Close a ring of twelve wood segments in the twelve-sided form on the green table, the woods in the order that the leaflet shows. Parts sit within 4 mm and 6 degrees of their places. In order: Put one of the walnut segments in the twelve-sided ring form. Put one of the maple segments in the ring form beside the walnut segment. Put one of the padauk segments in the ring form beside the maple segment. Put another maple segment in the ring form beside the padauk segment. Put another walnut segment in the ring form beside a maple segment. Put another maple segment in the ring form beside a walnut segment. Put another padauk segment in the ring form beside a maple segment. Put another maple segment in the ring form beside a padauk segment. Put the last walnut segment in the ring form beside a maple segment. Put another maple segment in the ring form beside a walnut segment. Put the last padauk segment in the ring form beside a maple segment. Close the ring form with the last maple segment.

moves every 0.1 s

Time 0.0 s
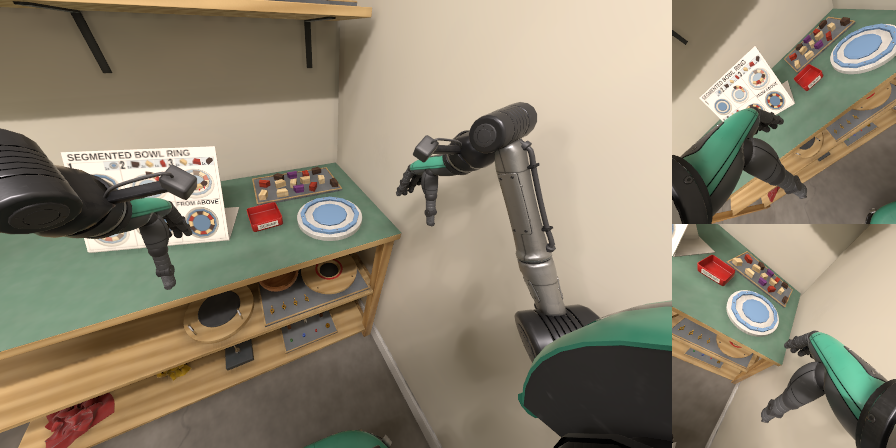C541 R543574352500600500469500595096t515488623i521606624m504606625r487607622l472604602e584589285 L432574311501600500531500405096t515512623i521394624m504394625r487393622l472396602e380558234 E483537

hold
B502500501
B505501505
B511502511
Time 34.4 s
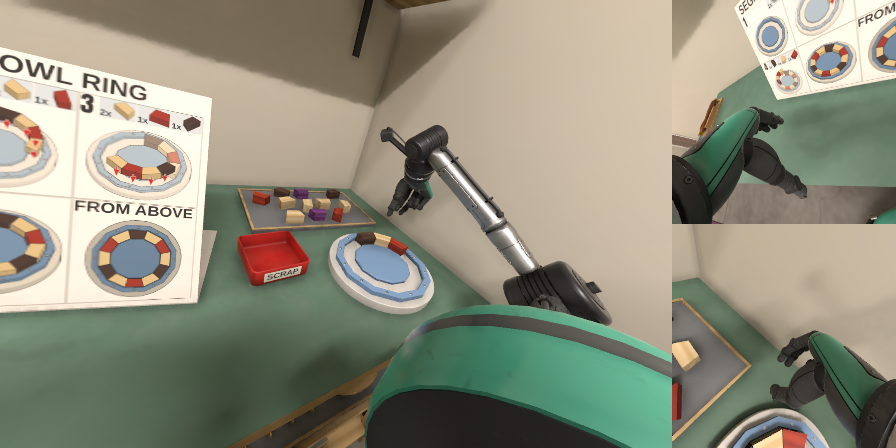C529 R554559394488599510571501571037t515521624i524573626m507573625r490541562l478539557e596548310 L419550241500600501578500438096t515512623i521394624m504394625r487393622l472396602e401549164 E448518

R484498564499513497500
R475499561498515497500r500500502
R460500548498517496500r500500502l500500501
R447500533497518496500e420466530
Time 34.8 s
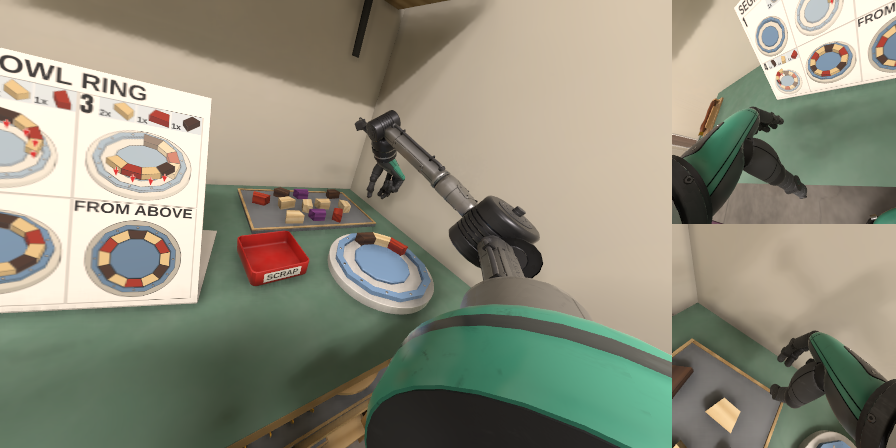C529 R541559416494600506584501554037t515521624i524573626m507573625r490541565l478539559e572535327 L419551241500600500578500438096t515512623i521394624m504394625r487393622l472396602e401549164 E448518

R439499513497517497500e423470520
R436498495498516497500r500499501e431476509
R438500481498514497500e443482502
R440500473498512498500e452486497 Le499501500
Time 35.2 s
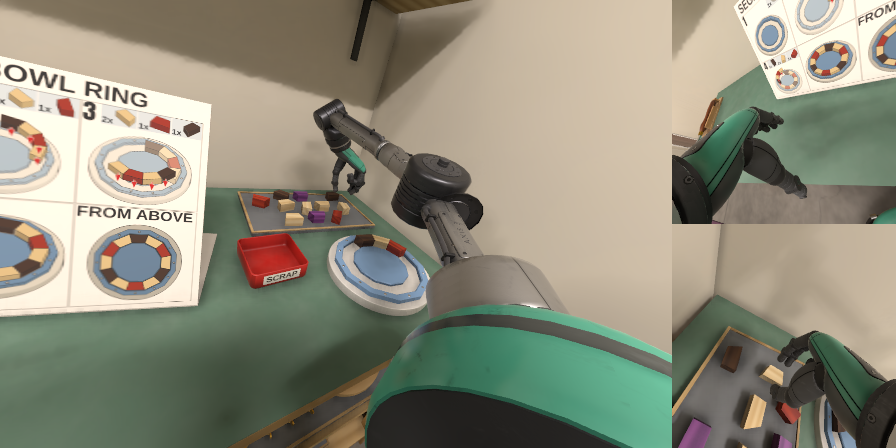C529 R514561413499600503594500534037t515521624i524573626m507573625r490540566l478539559e541526333 L419552241500600500578500438096t515512623i521394624m504394625r487393622l472396602e401550164 E448518

R443501469498510499500e461489495
R447504466498509499500e466494495 Le499502502
R459508471498507500500
R473512480498504500500
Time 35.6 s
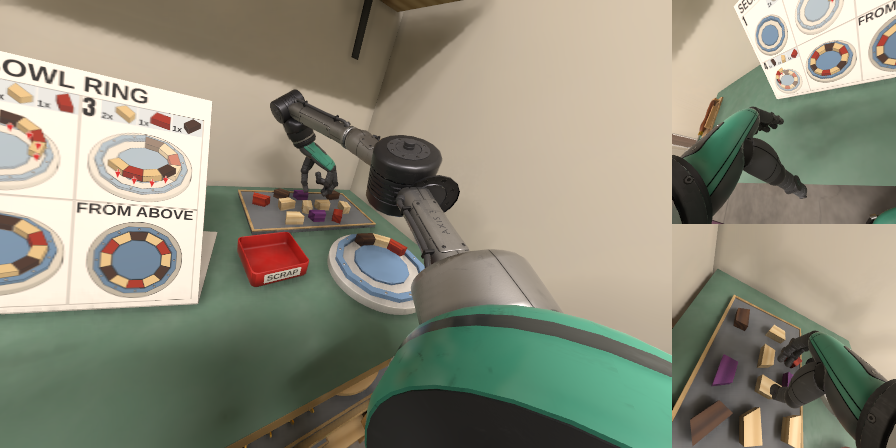C529 R495563400500600501597499523037t515521624i524573626m507573625r490540566l478539559e528522331 L419551241500600501578500438096t515512623i521394624m504394625r487393622l472396602e401549164 E448518

R486509489
hold
hold
hold
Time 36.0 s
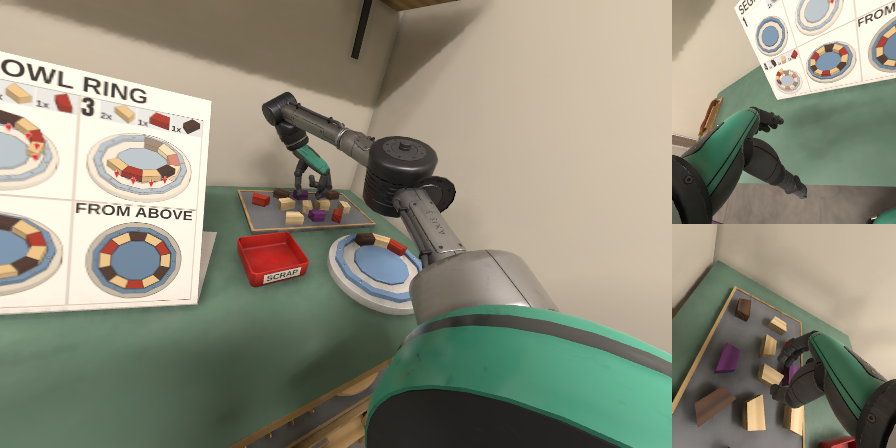C529 R493565398500600500597500522037t515521624i524573626m507573625r490540566l478539559e526523330 L419551241500600501578500438096t515512623i521394624m504394625r487393622l472396602e401549164 E448518

hold
R501506499500501500500
R502512498e504499501
R502515498499501500500e503500500
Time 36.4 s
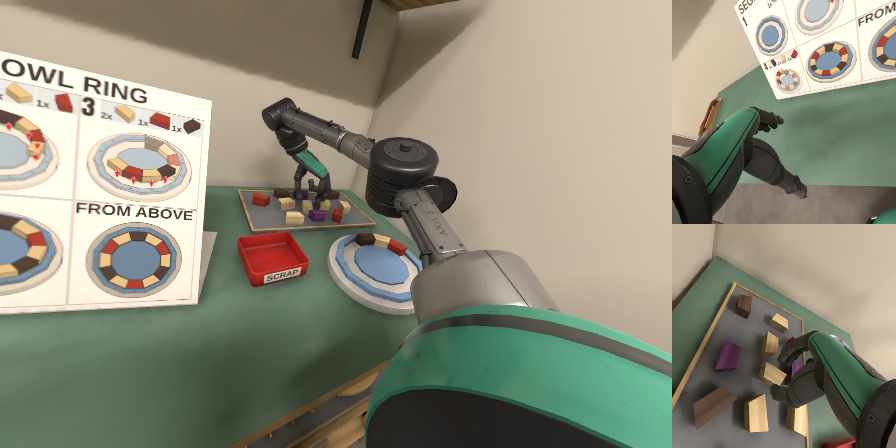C529 R493568398500600500598500521037t515521624i524573626m507573625r490540566l478539559e527523331 L419551241500600500578500438096t515512623i521394624m504394625r487393622l472396602e401549164 E448518

R501514499e502500499
R500512499
R500509500
hold
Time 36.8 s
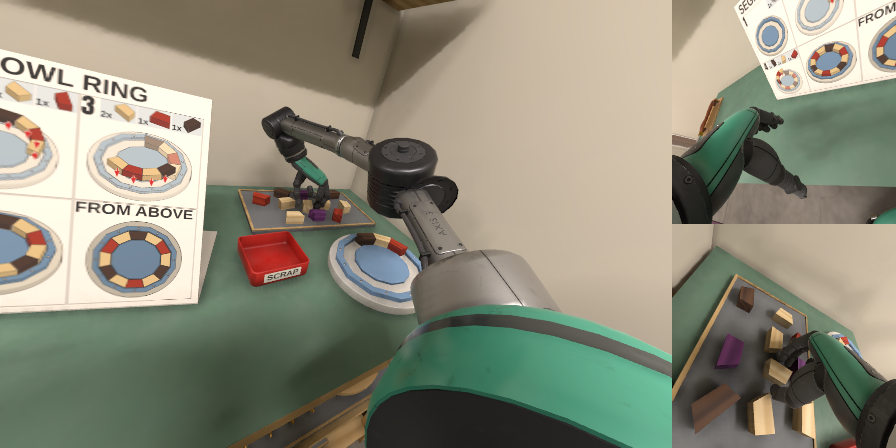C529 R493573397500600499598500521037t515521624i524573626m507573625r490540566l478539559e528523331 L419551241500600501578500438096t515512623i521394624m504394625r487393622l472396602e401549164 E448518

R501501500
hold
hold
Rt500503500i500496500m500497500
Rt500505500i500494500m500495500
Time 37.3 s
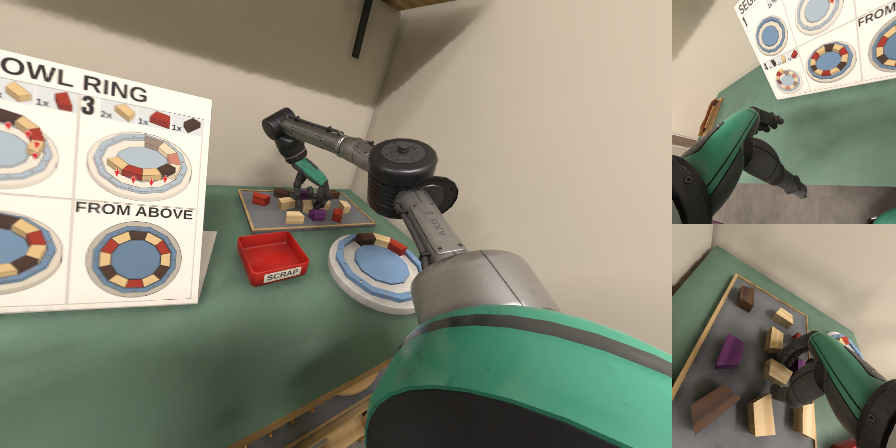C529 R493573397500600499598500521034t515522624i524571626m507571625r490540566l478539559e528523331 L419551241500600501578500438096t515512623i521394624m504394625r487393622l472396602e401549164 E448518

Rt500505500i500494500
Rt500505500i500494500m500495500
Rt500504500m500495500
Rt500501500i500498500m499500500
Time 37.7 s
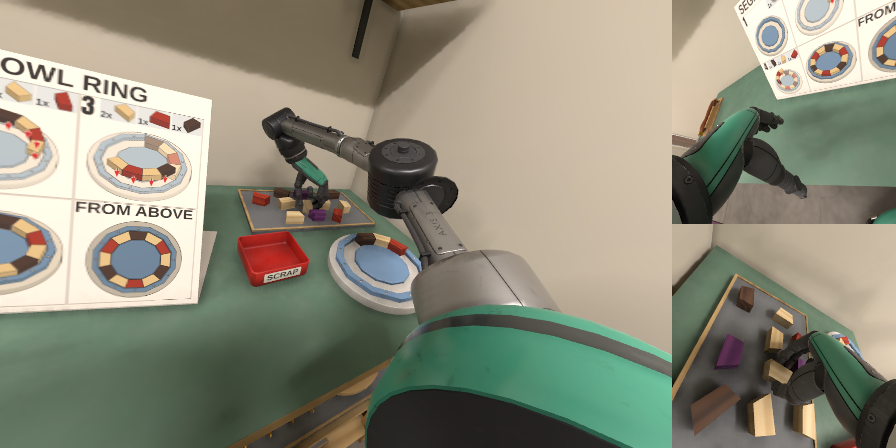C529 R493573397500600499598500521024t515526625i524565626m507566625r490540566l478539559e528523331 L419551241500600501578500438096t515512623i521394624m504394625r487393622l472396602e401549164 E448518

Rt500505499i500496499m499499499r500500499l501500499
Rt501511497i499494498m499497498r500500497l501500497
R500498500t501512497m500495498
R500487500t501513497i499492498m500494499r500500497
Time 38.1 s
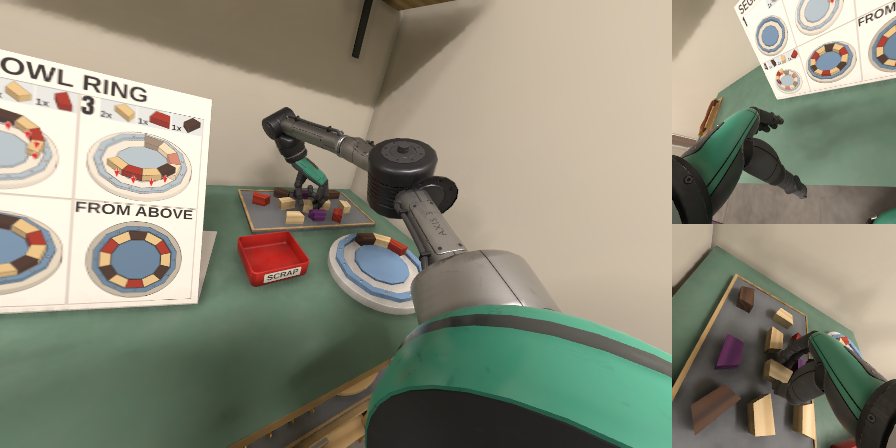C529 R493572397500600499598500521022t515528624i524565626m506566625r490540563l479539557e528523331 L419551241500600500578500438096t515512623i521394624m504394625r487393622l472396602e401549164 E448518

R502475499r500500497l501501498
R509470493500499500500t501513497l501501498
R520472487501498500500t501512497r500500497l500501498
R536481479501497500500t501510497i499494498m500496498r500500497l500500498e555479496
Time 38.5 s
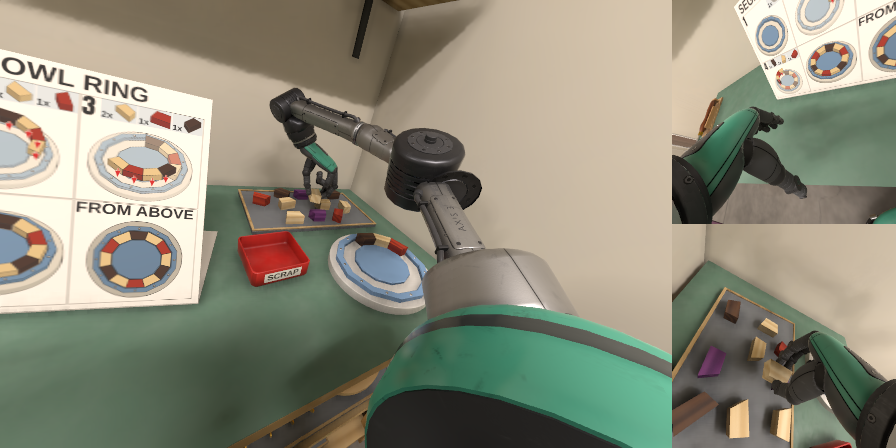C529 R499561394500600501597500523022t515528624i524564626m506565625r490540560l479540554e534518330 L419551241500600501578500438096t515512623i521394624m504394625r487393622l472396602e401549164 E448518

R548491472500496500500t501508498i499495498l500500498e568479490
R554498467499495500500t501507499i499495499m500497499r500501498l500500498e571487486
R554500466499495500500t501508498i499495499l500501498e569500483
R547502470498496500500t502510498m500497499e557507483
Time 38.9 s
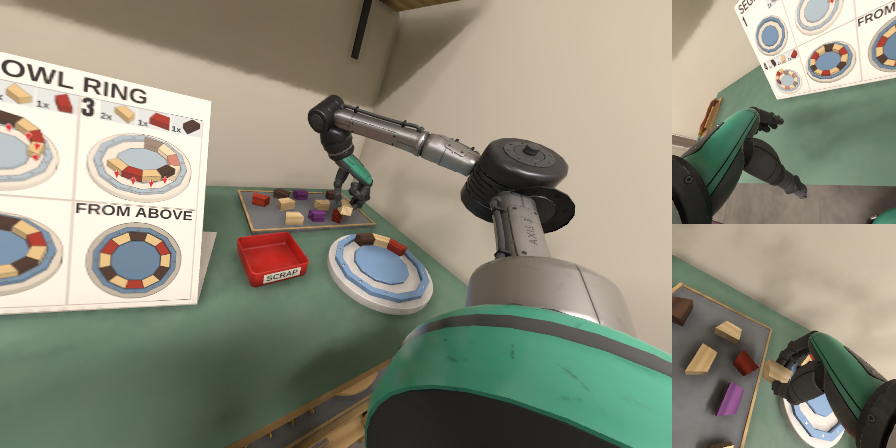C529 R521559382499600502596500530022t515527624i524564626m506565625r490541558l479541552e563513325 L419551241500600500578500438096t515512623i521394624m504394625r487393622l472396602e401549164 E448518

R538502475498497500500t501509498r499501499e544506483
R534500479499497499500t501508498l500501499e536502481
R533499479500497499500t501507498r500501499l500501500e533499478
R534500478499497499500m500498499r500502499e530489472
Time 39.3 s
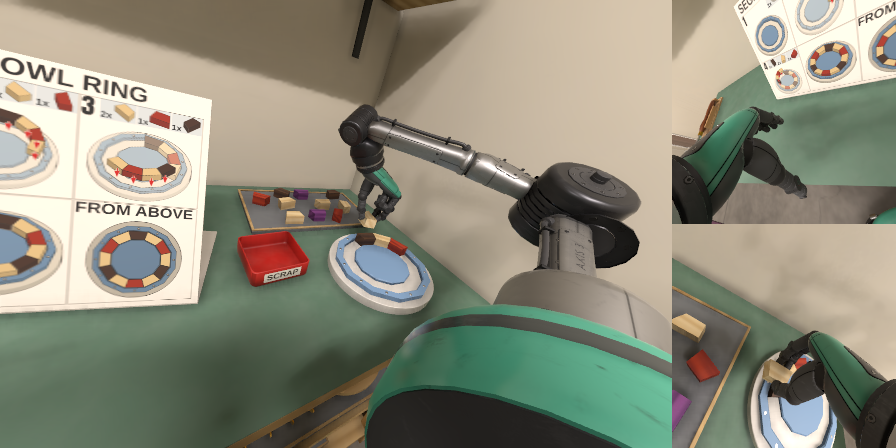C529 R536560372499600501594500534022t515527624i524564626m506565625r490542557l478542551e581516317 L419551241500600500578500438096t515512623i521394624m504394625r487393622l472396602e401549164 E448518

R536499478499497499500i500496498r500501500l500500501e526474463
R540499477499497499500t501509498i499495498m500497499e522463453
R547500473500497499500t501510498m500496499e524468445
R548502471500496500500t502513497i499493498m500495498r500501499l500500499e527483445
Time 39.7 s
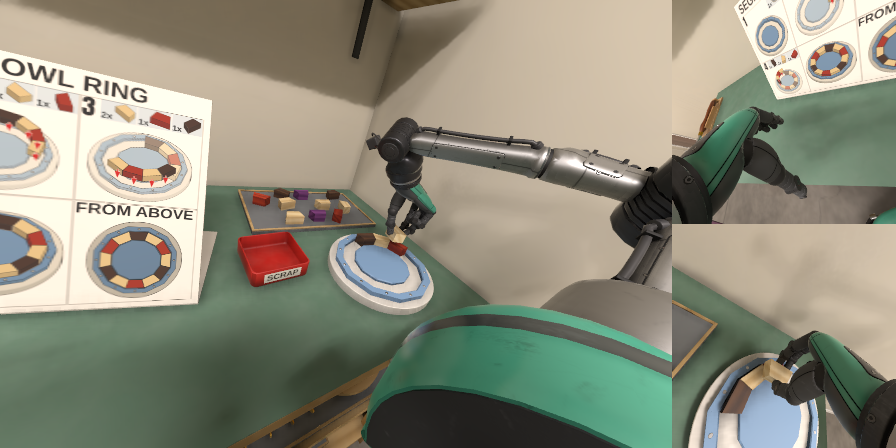C529 R554560362500600501592500539022t515528624i523564625m506565625r490542557l478542552e592504299 L419551241500600501578500438096t515512623i521394624m504394625r487393622l472396602e401549164 E448518

R538507477499497500500e523499459
R523509486499498500500e514503477
R509506495e505502491
Rt501512497
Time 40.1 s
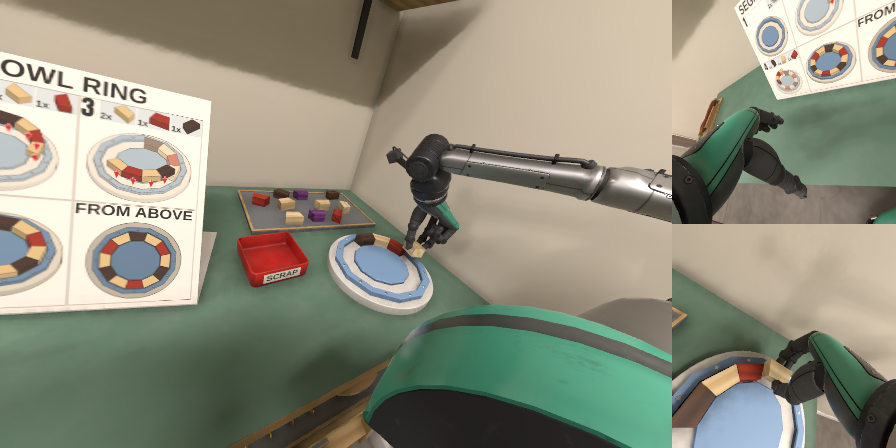C529 R562563357499600501591500541022t516528624i524564625m507565625r490543556l478542551e599503286 L419551241500600501578500438096t515512623i521394624m504394625r488393622l472396602e401549164 E448518

R500500500
hold
hold
hold
R502500498499502499500
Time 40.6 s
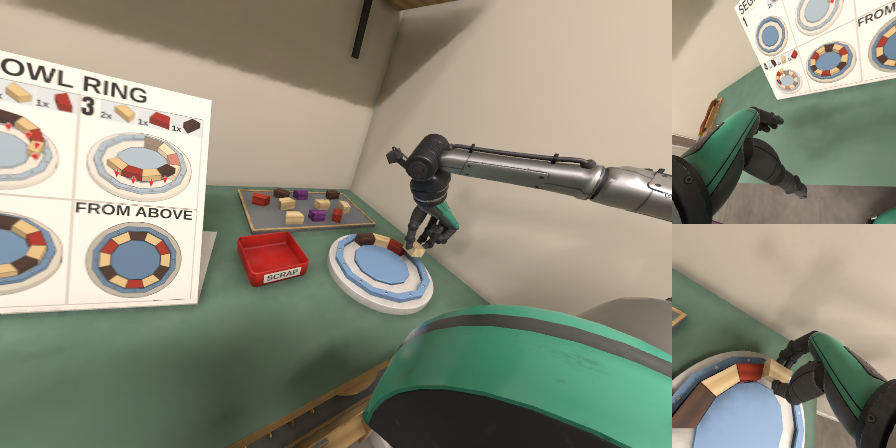C529 R562563357500600500591500541022t516528624i524564625m507565625r490543556l478542551e599503286 L419551241500600501578500438096t515512623i521394624m504394625r487393622l472396602e401549164 E448518

R504500497497503499500
R504503498498502499500
R502507500
R498510500
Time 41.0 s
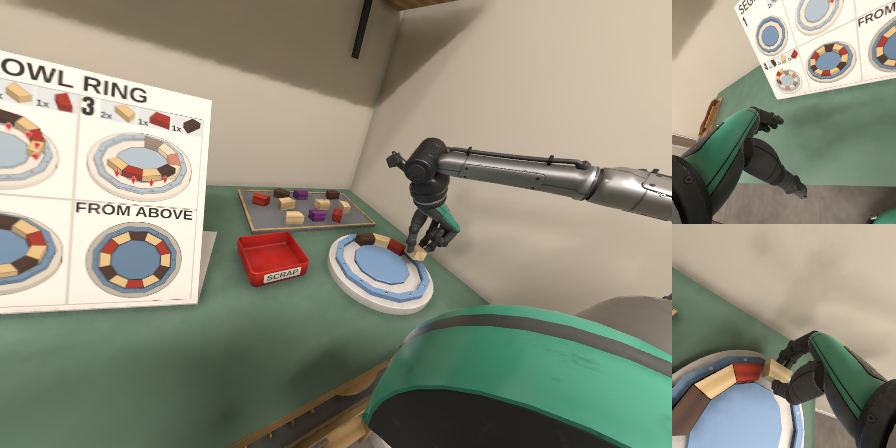C529 R563565357501600498592500539022t516528624i524564625m507565625r490543556l478542551e598503287 L419551241500600501578500438096t515512623i521394624m504394625r487393622l472396602e401549164 E448518

R496511501
R497511501
R499511500
hold
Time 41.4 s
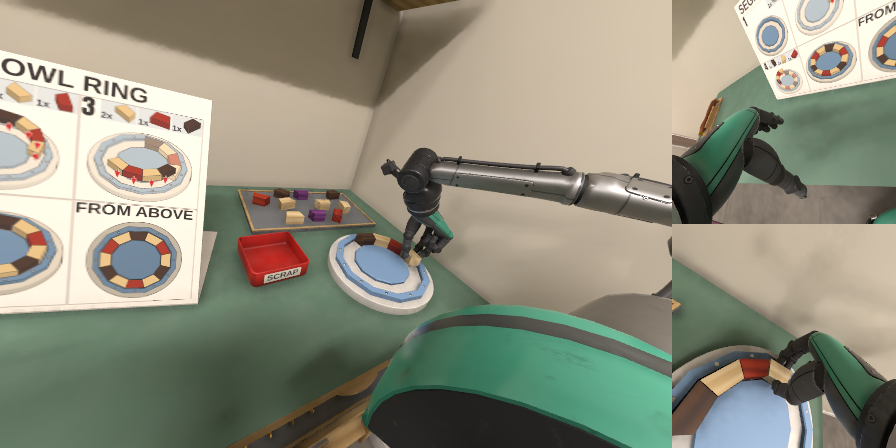C529 R562570357501600498592500539022t516528624i524564625m507564624r490543556l478542551e598504289 L419551241500600501578500438096t515512623i521394624m504394625r487393622l472396602e401549164 E448518

R500503500
hold
hold
R500501500t501510498i499495499m500497499
